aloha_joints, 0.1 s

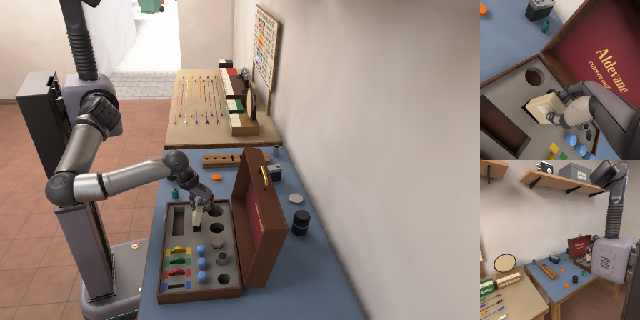R joints 123 123 59 123 67 74 -163, 319 -419 119, -20 5 -98, 95 -22 -21, 19, tips 13 24 104, 20 55 105, 6 56 105, -8 36 47. Torso joints 833. Base. Camera 153 -1141 803, 32 77 -56, 93 -36 4
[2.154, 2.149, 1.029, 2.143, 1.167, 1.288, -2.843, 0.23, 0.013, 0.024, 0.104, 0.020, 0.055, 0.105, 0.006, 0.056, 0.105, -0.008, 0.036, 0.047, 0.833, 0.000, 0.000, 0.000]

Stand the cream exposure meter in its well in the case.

[2.151, 2.145, 0.982, 2.117, 1.153, 1.244, -2.838, 0.05, 0.015, 0.046, 0.097, 0.019, 0.045, 0.103, 0.005, 0.046, 0.101, -0.008, 0.036, 0.047, 0.833, 0.000, 0.000, 0.001]
